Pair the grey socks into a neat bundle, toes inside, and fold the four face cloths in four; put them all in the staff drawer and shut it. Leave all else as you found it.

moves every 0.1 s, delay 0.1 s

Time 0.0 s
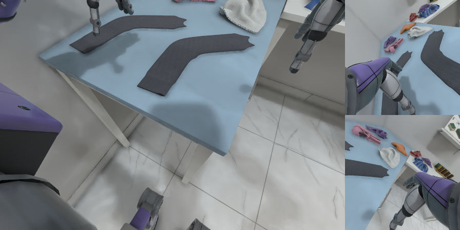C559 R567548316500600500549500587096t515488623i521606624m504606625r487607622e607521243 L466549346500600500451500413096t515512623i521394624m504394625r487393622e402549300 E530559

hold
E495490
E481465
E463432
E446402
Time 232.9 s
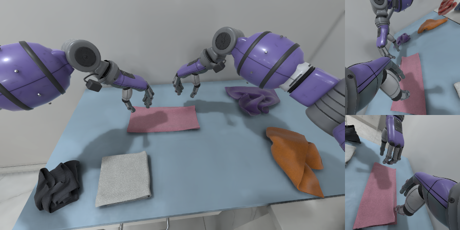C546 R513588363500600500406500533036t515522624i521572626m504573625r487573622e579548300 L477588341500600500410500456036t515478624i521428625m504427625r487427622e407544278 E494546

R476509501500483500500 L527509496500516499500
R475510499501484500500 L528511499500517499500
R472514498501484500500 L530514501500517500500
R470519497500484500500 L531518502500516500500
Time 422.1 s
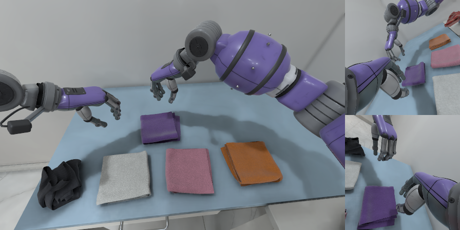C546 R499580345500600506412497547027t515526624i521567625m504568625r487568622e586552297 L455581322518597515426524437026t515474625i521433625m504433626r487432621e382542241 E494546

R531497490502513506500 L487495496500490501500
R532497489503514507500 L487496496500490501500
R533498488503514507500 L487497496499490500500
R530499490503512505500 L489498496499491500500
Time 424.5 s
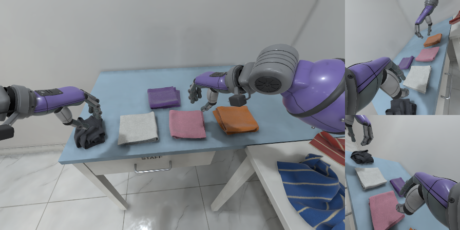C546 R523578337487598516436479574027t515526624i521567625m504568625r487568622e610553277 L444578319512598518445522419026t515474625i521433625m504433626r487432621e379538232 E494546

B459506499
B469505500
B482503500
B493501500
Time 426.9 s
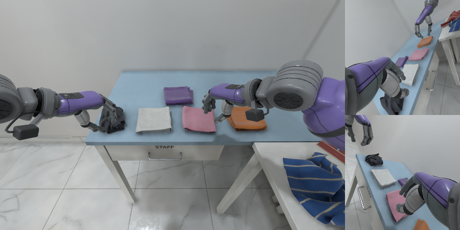C543 R533579334488598517443479580027t515526624i521567625m504568625r487568622e614554266 L454581322515597518439523424028t515475625i521432626m504431626r487431621e380539242 E500543

L512520482507493495500
L515523480509492494500
L517524480509492494500
L519526483510492494500e503525496
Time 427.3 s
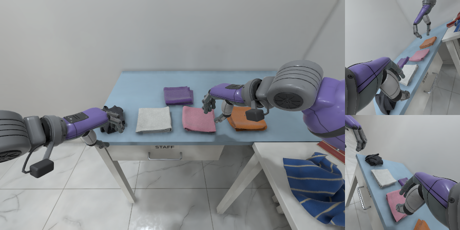C543 R533579334488598517443479580027t515526624i521567625m504568625r487568622e614554266 L460590315519593530449535422039t515480624i521426625m504426626r487425621e379542237 E500543

L520527488511491493500e507537499
L522529492511491493500
L523529497511492495500
L526530499512493496500
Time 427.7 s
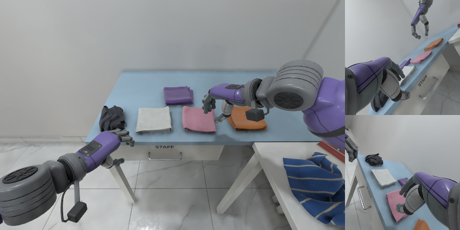C543 R533579334488598517443479580027t515526624i521567625m504568625r487568622e614554266 L469601311522586546463551423040t515480625i521426625m504426626r487425621e384561237 E500543

L527531500512493496500
L528531501512493496500
L528532502512494496500
L526532503512494496500e537543491
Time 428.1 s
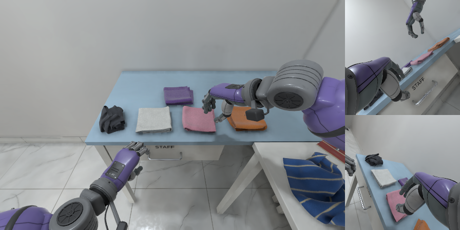C543 R533579334488598517443479580027t515526624i521567625m504568625r487568622e614554266 L481614312522575563474567430040t515480625i521426625m504426626r487425621e398585234 E500543

L523530503511493496500e536535493
L521530505510494496500
L517529509508495497500
L512525515506497498500
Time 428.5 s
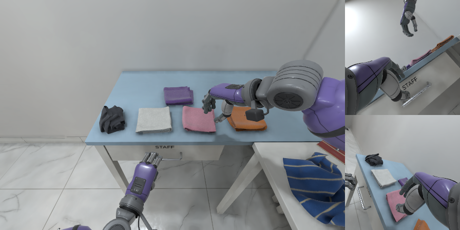C543 R533579334489598517443479580027t515526624i521567625m504568625r487568622e614554266 L491627314520563575484578439040t515480625i521426625m504426626r487425621e413598232 E500543

L509522519504498499500
L506516519502498500500
L503512515501499500500
L501506509501499500500
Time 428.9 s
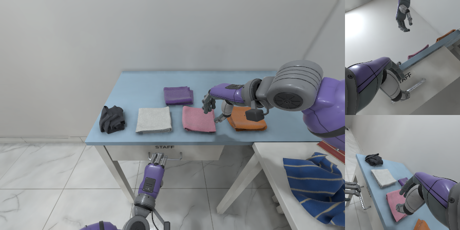C543 R533579334489598517443479580027t515526624i521567625m504568625r487568622e614554266 L494636322518558580488581443040t515480625i521426625m504426626r487425621e421602236 E500543

hold
L500500500
hold
hold
L500501501
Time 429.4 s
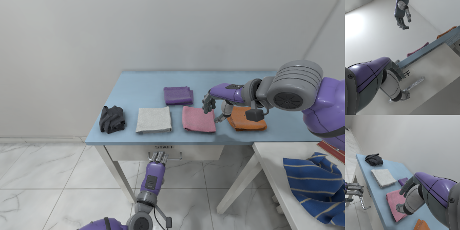C543 R533579334488598517443479580027t515526624i521567625m504568625r487568622e614554266 L494637324517557580488582444040t515480625i521426625m504426626r487425621e422602236 E500543

L500502502
L501503504
L502504505
L502505507
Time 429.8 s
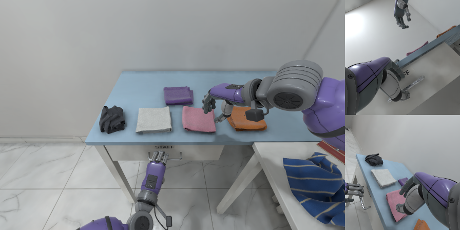C543 R533579334488598517443479580027t515526624i521567625m504568625r487568622e614554266 L495638325517557580488582444040t515480625i521426625m504426626r487425621e423603237 E500543

L501506508
L501506508
L502506508
L502506507
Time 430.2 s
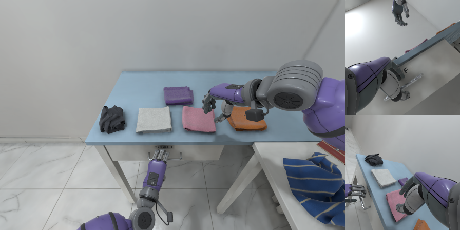C543 R533579334488598517443479580027t515526624i521567625m504568625r487568622e614554266 L495641329517557580488582444040t515480625i521426625m504426626r487425621e426603240 E500543

L502505506500501500500
L501504505
L500503504
L500502502
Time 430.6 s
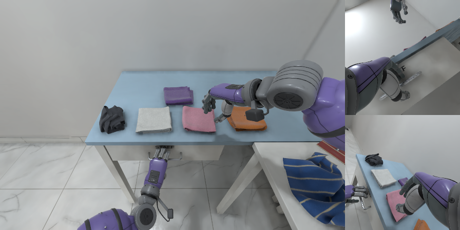C543 R533579334488598517443479580027t515526624i521567625m504568625r487568622e614554266 L496642331518557580487582444040t515480625i521426625m504426626r487425621e427603241 E500543

L500501501
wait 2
Lt500494500i500504500m500504500r500504500
Lt500493500i500505500m500506500r500505500
Li500505500
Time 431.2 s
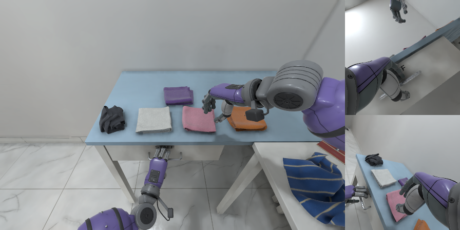C543 R533579334488598517443479580027t515526624i521567625m504568625r487568622e614554266 L496643331518557580487582444035t515478625i521428625m504428626r487427621e427603242 E500543

Lt500495500i500505500m500506500r500504500
Lt500496500i500505500m500506500r500504500
Lt500496500i500505500m500506500r500504500
Lt500496500i500505500m500506500r500504500
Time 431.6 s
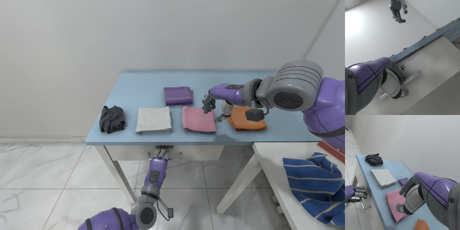C543 R533579334488598517443479580027t515526624i521567625m504568625r487568622e614554266 L496643331518557580487582444021t515471625i521434625m504435626r487433621e427603242 E500543

Lt500496500i500505500m500506500r500504500
Lt500495500i500505500m500506500r500504500
Lt500495500i500505500m500506500r500504500
Lt500495500i500505500m500506500r500504500
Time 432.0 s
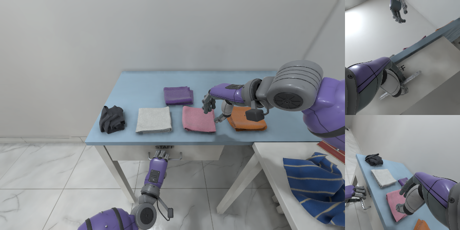C543 R533579334488598517443479580027t515526624i521567625m504568625r487568622e614554266 L496643331518557580487582444010t515466625i521440625m504443626r487438621e427603242 E500543

Lt500495500i500505500m500506500r500504500
Lt500495500i500506500r500504500
Lt500495500i500501500r500505500
Lt501491496i500506497m500502498r500508500
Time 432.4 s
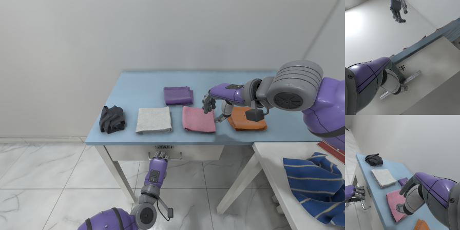C543 R533579334488598517443479580027t515526624i521567625m504568625r487568622e614554266 L496643331518557580487582444000t515462625i521444626m504449626r487443621e427603242 E500543

Lt502479491i499513494m500505496r500509500
Lt504470484i498519491m500508495
hold
Lt503473486i498519491m501506497
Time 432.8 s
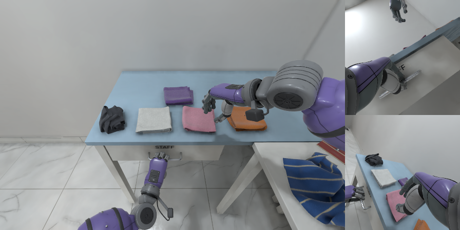C543 R533579334488598517443479580027t515526624i521567625m504568625r487568622e614554266 L495643331518558580487582444000t516457623i521446625m504452623r487452622e427603242 E500543

hold
Lm501504498
Lt502474487
hold
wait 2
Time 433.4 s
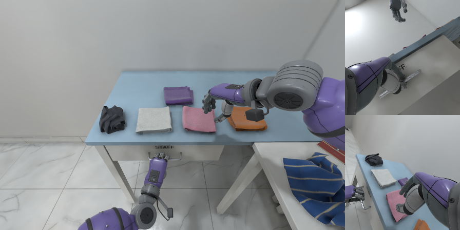C543 R533579334488598517443479580027t515526624i521567625m504568625r487568622e614554266 L495643332518558580488582444000t517457623i523446625m504453623r487452621e427603242 E500543

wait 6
Lt501474487i497520490
hold
hold
hold
L500496497
L500496496
L500496494
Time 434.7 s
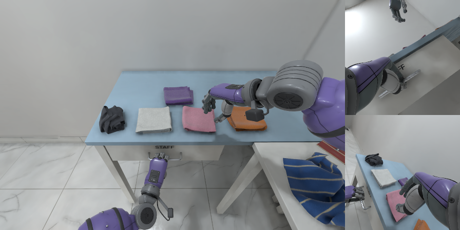C543 R533579334488598517443479580027t515526624i521567625m504568625r487568622e614554266 L496644331518558580487582444000t516457623i519446625m504453623r487452621e427603241 E500543

L500495492
L500495490
L500495490
L500495490
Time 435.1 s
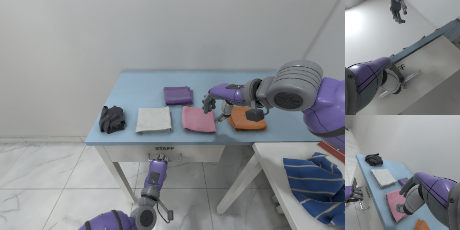C543 R533579334488598517443479580027t515526624i521567625m504568625r487568622e614554266 L496643329518558580487581443000t516457623i519446625m504453623r487452621e427604240 E500543

L500494490
L500494489
L501494489
L501493489t501474487m501504499e496499497
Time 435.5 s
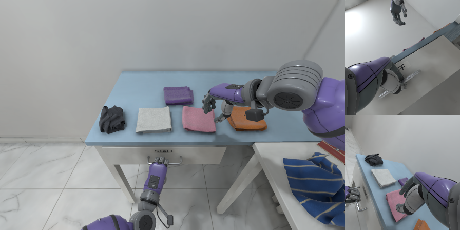C543 R533579334488598517443479580027t515526624i521567625m504568625r487568622e614554266 L496643325518558579487581443000t516457623i519446625m504453623r487452621e426604237 E500543

L500493490
L500493491
L500493492502499500500m500506496
L500493493
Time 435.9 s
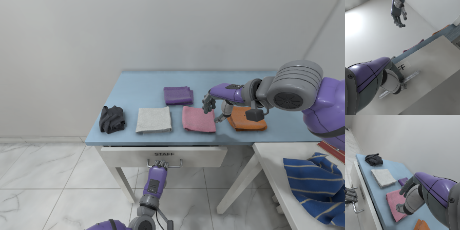C543 R533579334488598517443479580027t515526624i521567625m504568625r487568622e614554266 L496643322518558579487581443000t515458623i519446625m505453624r487452621e425604236 E500543

L501493494
hold
hold
hold
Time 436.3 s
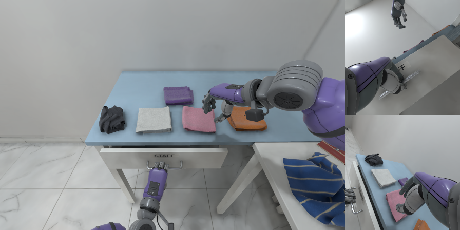C543 R533580334488598517443479580027t515526624i521567625m504568625r487568622e614554266 L496643321517557580487582444000t515458623i519447625m504454624r487452621e425604236 E500543

L500493494
L500493491
L500493487
L500493484t500473486
L500493480
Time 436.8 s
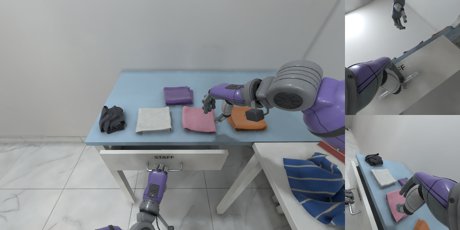C543 R533580334488598517443479580027t515526624i521567625m504568625r487568622e614554266 L496643318517558580487582444000t515458623i519447625m504454624r487452621e424604233 E500543

L500493478501500499500
L500494477
L500494477
L500494477
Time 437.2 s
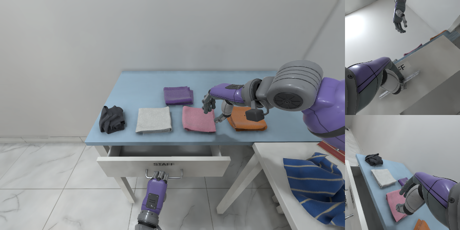C543 R533580334488598517443479580027t515526624i521567625m504568625r487568622e614554266 L496643310517557580488582444000t515458623i519447625m504454624r487452621e422604229 E500543

L499494477
L499494477
L500494477
L499494477t499474487
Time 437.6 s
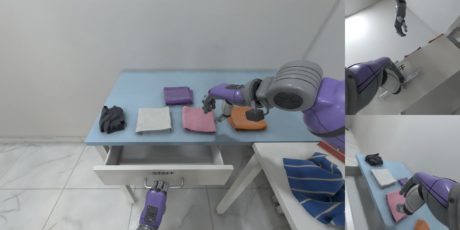C543 R533580334488598517443479580027t515526624i521567625m504568625r487568622e614554266 L496643301517557580488582444000t515458623i519447625m504454624r487452621e421603224 E500543

L499494477e493497492
L499494477
L499495477
L499495476
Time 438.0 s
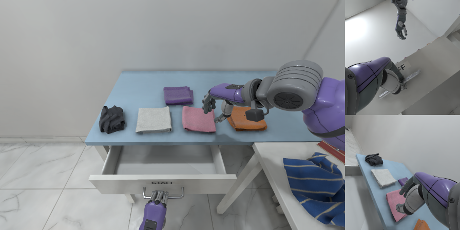C543 R533579334488598517443479580027t515526624i521567625m504568625r487568622e614554266 L496643293517557580488582444000t515458623i519447625m504454624r487452621e420603220 E500543

L499495476
L499495479
L499495482
L499495485500501499500
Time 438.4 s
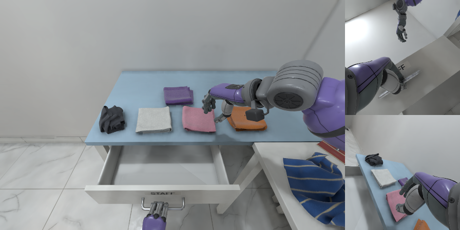C543 R533579334488598517443479580027t515526624i521567625m504568625r487568622e614554266 L496643285517557580488582444000t515458623i519447625m504454624r487452621e419602216 E500543

L499495489
L499495493501500500500
hold
hold
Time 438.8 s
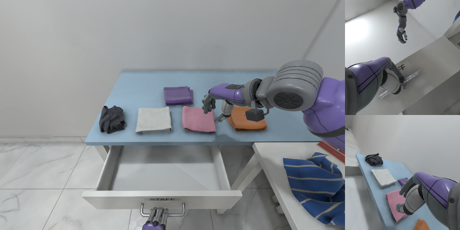C543 R533579334488598517443479580027t515526624i521567625m504568625r487568622e614554266 L496643281518557580488582444000t515458623i519447625m504454624r487452621e419602215 E500543

hold
L499495496
L499495493t498474487m501506495
L499495491
L499495491
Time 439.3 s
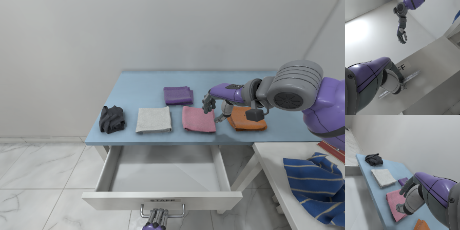C543 R533579334488598517443479580027t515526624i521567625m504568625r487568622e614554266 L496643280518557580488582444000t515458623i519447625m506453623r487452621e419602214 E500543

L499495491i500519491m499505497
L499495491
L499495491
L500495491i497517492
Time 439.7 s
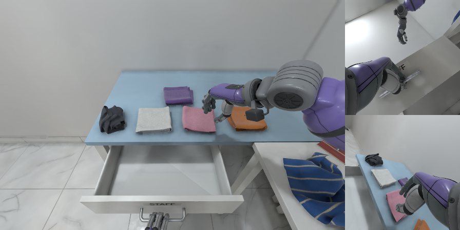C543 R533579334488598517443479580027t515526624i521567625m504568625r487568622e614554266 L496643278518557580488582444000t515458623i523447625m504454623r487452621e419602213 E500543

L500495491
L501496490i495515493
L502496490i492511495
L501496491t499473486i493513494
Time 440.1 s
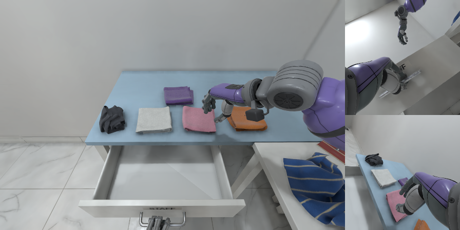C543 R533579334488598517443479580027t515526624i521567625m504568625r487568622e614554266 L496643275518557580488582444000t514458623i522447625m504454623r487452621e419601212 E500543

L500495491t500474487i497516492
L500495490i498517492
L500495490
L501495491t500474487i495514493
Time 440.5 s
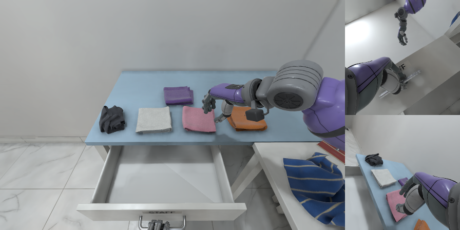C543 R533579334488598517443479580027t515526624i521567625m504568625r487568622e614554266 L496643273518557580488582444000t515458623i526449624m504455622r487452621e419601211 E500543

L502496491i494513494
L501496491i496515493
L500495490t501474487i501518492r500501500
L500495490
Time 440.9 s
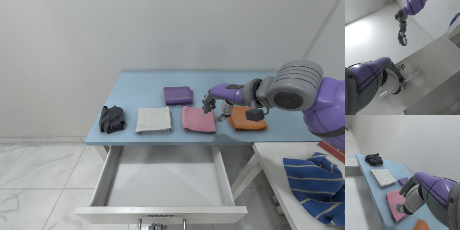C543 R533579334488598517443479580027t515526624i521567625m504568625r487568622e614554266 L496643270518557580488582444000t514458623i517448624m504454623r487453621e419601210 E500543

L500495491
L501496491i499516492
L502496491
L501496490
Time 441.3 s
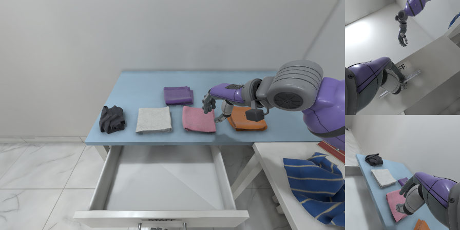C543 R533579334488598517443479580027t515526624i521567625m504568625r487568622e614554266 L496643268518557580488582444000t514458623i518448624m504455622r487453621e419601209 E500543

L500496490t501473487i501517492m501504498
L500496490
L501496490
L501496490
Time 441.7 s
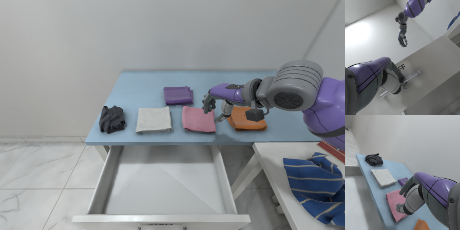C543 R533579334488598517443479580027t515526624i521567625m504568625r487568622e614554266 L496643265518557580488582444000t515458623i521448625m505455623r487453621e419600207 E500543

L501496491
L502496491
L502496491
L502496490
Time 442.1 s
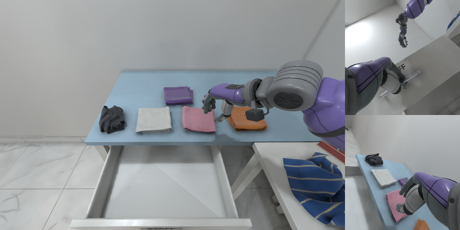C543 R533579334488598517443479580027t515526624i521567625m504568625r487568622e614554266 L496643263518557580488582444000t515458623i522448625m505455623r487453621e419600206 E500543

L502496490
L502496490
L502496490
L502496490
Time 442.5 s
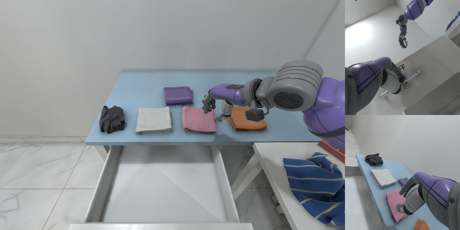C543 R533579334488598517443479580027t515526624i521567625m504568625r487568622e614554266 L496643260518557580488582444000t515458623i522448625m505455623r487453621e419600205 E500543

L502496491
L502496491
L502496490
L502497490
